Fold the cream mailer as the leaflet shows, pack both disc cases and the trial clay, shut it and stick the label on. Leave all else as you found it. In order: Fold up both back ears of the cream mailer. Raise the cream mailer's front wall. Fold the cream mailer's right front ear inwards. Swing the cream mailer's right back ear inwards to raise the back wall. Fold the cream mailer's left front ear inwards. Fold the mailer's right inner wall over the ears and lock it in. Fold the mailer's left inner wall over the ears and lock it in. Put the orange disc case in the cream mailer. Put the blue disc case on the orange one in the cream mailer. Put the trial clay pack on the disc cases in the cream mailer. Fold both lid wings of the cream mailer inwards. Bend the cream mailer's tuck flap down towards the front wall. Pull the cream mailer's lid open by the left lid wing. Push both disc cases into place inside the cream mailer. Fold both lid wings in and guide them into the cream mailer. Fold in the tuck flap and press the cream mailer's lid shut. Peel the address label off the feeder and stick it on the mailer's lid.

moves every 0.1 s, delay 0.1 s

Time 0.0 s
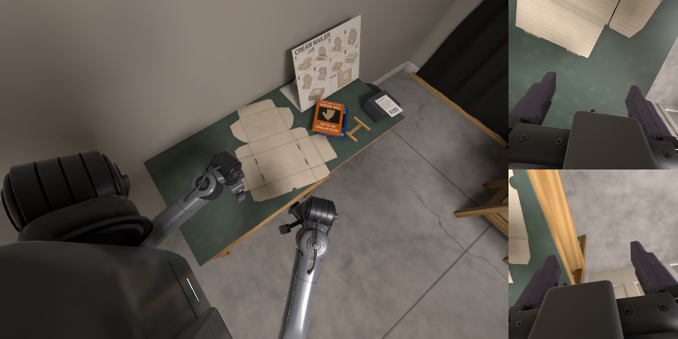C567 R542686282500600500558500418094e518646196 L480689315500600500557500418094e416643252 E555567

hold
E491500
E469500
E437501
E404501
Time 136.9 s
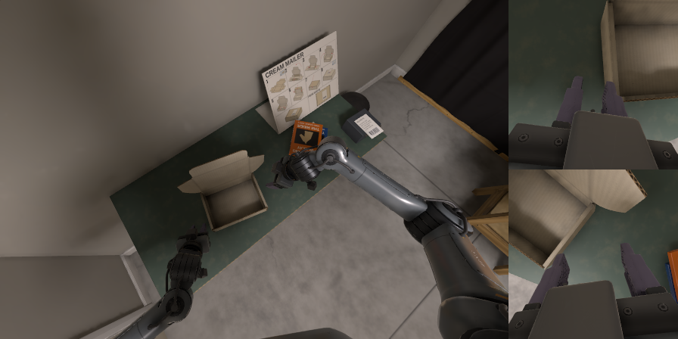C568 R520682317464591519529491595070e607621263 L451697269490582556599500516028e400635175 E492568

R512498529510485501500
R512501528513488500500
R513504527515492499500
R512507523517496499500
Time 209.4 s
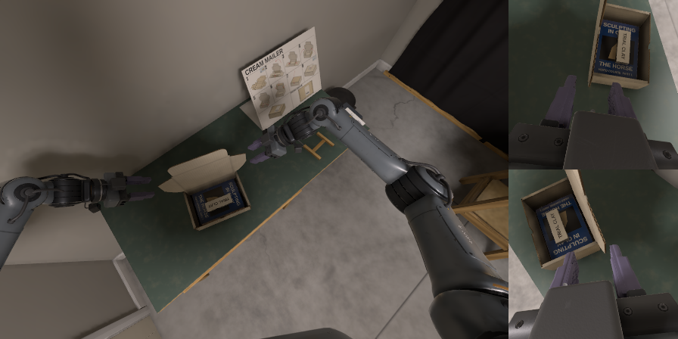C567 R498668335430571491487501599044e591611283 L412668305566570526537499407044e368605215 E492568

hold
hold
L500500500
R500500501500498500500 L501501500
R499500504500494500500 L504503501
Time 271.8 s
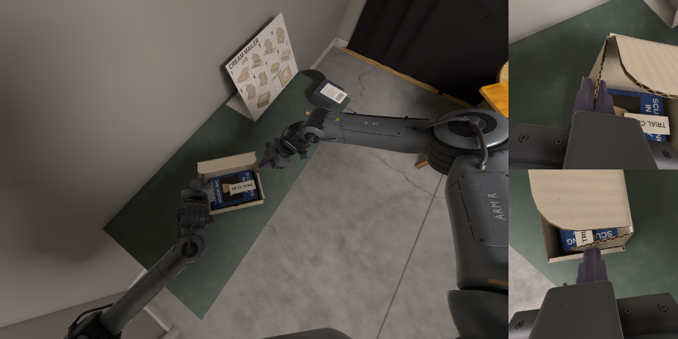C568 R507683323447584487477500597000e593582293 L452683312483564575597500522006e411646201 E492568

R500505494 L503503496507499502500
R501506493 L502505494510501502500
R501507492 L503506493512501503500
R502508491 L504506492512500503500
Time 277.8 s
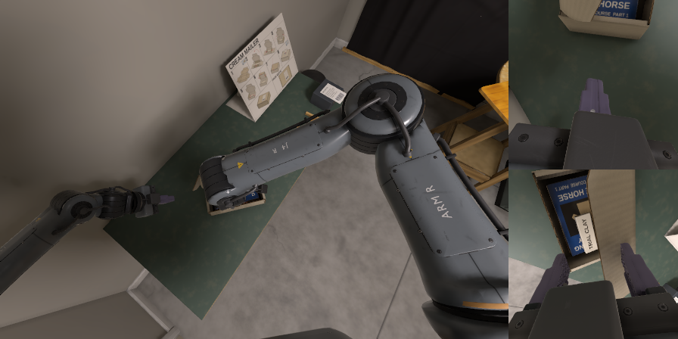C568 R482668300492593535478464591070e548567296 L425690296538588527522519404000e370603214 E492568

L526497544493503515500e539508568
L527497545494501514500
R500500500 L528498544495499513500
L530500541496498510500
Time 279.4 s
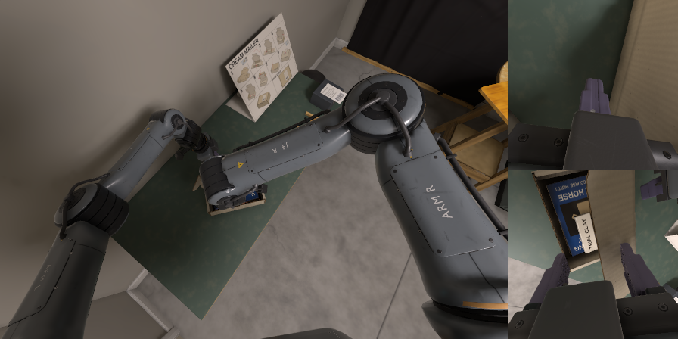C568 R482668300492593535478464591070e548567296 L461695339523597511524505403000e421607266 E492568

R510480496500500500460e511482501 L474493490502499495500
R516475497499500501460e519479502 L462491483502500493500
R524476498498499501460e532482503 L461489476502501491500
R533484504496498503500e548488503 L464488468502501490500
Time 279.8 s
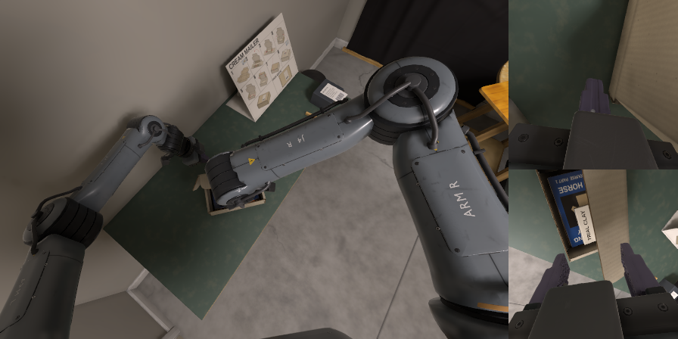C568 R490658299490594534478465591070e557559297 L447691332532594514525506403000e402609255 E492568

R540495509494497505500e564498501 L470490461501501489500
R544505513492497506460e574507496 L479491454500501489500
R543512516490497508460e575514489 L485492452499501489500
R538519519488497510469e570517483 L490493457499501490500
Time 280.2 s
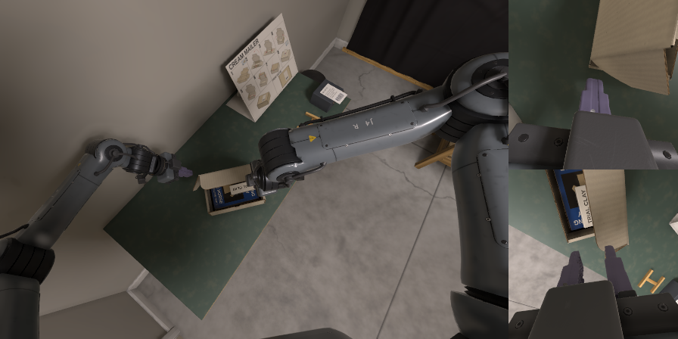C569 R502657302483595524478472594024e576558295 L434686315545588514523504403000e382609240 E492568

R533523522488497511500 L495495466499501492500
R527529524488497512500 L498497481499501495500
R520534525488498513500
R514536526488499513500
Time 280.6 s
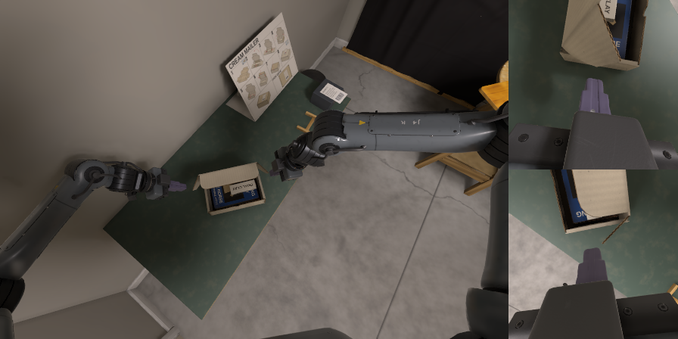C568 R519670313465594505476486596000e604568290 L436685303553584513524500403000e378609226 E492568

R510535525488499513500 L500500500
R506529520490499511500
R503522514493500508500e490516503
R501512508496500505500
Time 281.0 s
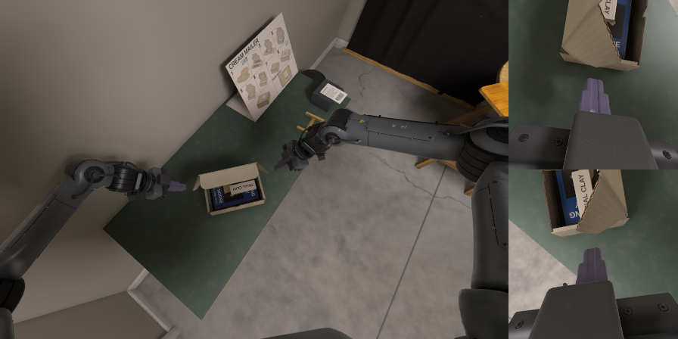C568 R523684323449586489476499597000e606580289 L436685303553584513523500403000e378609226 E492568

hold
hold
hold
R494500499 L506501501
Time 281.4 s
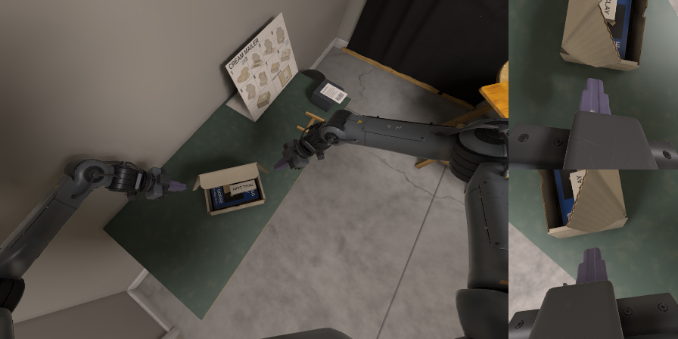C568 R523686324447584487476500597000e604582289 L436685303553584513523500403000e378609226 E492568

R487500498 L512501502
R484500496 L515500502
R484501496 L516500502500499500500
R487501497 L514500502
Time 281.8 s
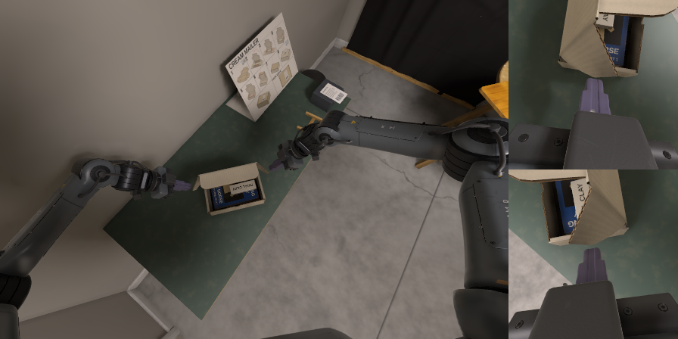C568 R517685323447584487476500597000e601583290 L441685304553584513524500403000e379611227 E492568

R489500497500499500500 L510500502
R490500498 L509500503
R491500498 L510500502
R491500498 L509500502
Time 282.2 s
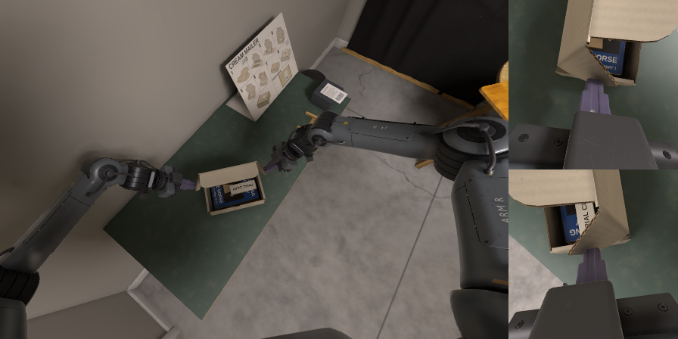C568 R512686322447584486475500597000e598584291 L446686305553584513524500403000e382613230 E492568

R490499498 L509500502
R491499499 L509500503
R492500498 L509500502
R493500498 L507500502
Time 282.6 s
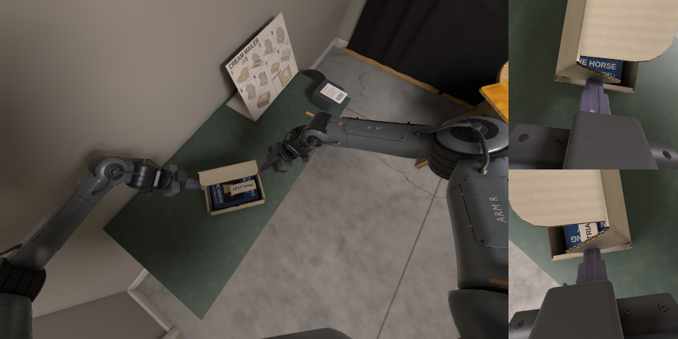C568 R509686321447584487475500597000e596584292 L450686306553584513524500403000e383614231 E492568

R493500498 L506500502
hold
L502500500
R500503497 L501502497
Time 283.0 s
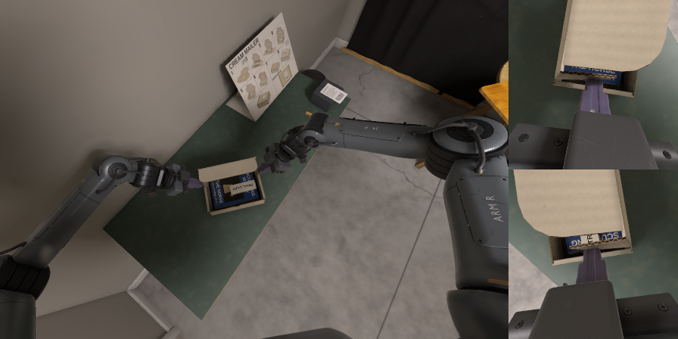C568 R507686320447584487475500597000e595585292 L451686306553584513524500403000e384614232 E492568

R501506494 L502505494
R502509491 L502508492
R502510490 L503510490
R502511489 L503512490
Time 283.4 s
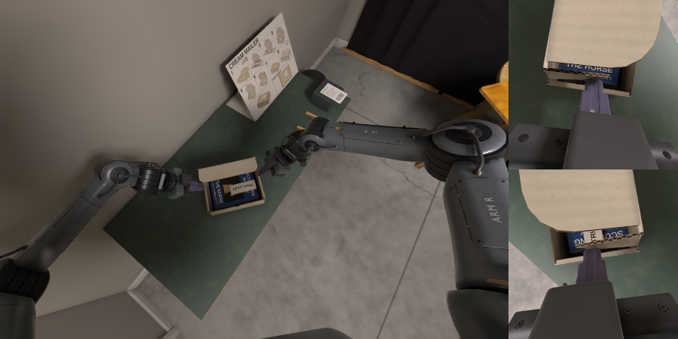C568 R507688318447584487475500597000e596586292 L452688304553584513524500403000e384615230 E492568

R503511490 L502512491
R503512491e500504499 L502512491
R502513492 L502512492
R501511494 L501511494
